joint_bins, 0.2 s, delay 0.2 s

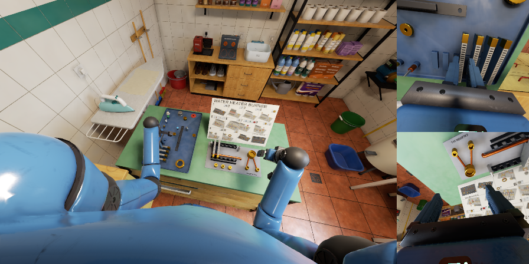R joints 8 -2 139 0 -111 0, 442 -266 1107, 43 -6 -90, 14 99 0, 94. L joints 20 9 97 0 -107 69, 464 356 947, 0 0 -100, -100 1 0, 20. Torso joints 803. Base. Camera 100 17 1718, 55 13 -82, 23 -97 0

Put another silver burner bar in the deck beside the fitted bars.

128 128 128 128 128 128 255 129 128 127 128 128 127 54 128 128 128 128
